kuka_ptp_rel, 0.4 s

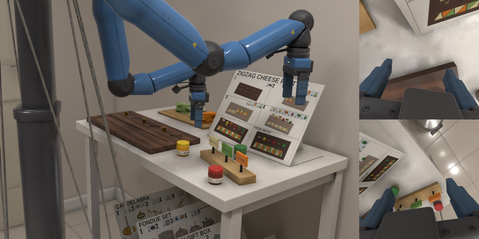R joints -16 46 68 0 -114 16, 648 -50 251, 0 0 -100, 0 -100 0, 94. L joints 21 2 104 0 -106 -22, 419 349 69, 0 0 -100, 0 -100 0, 94. Torso joints 799. Base. Camera 131 -1271 520, 13 96 -26, 99 -13 2

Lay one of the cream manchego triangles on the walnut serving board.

R: PTP_REL {A1 0.07, A2 0.12, A3 0.23, A4 -0.01, A5 -0.36, A6 -0.07}
L: PTP_REL {A1 0.02, A2 0.16, A3 0.34, A4 0.00, A5 -0.51, A6 -0.02}
SET_torso({t1 -10.6})
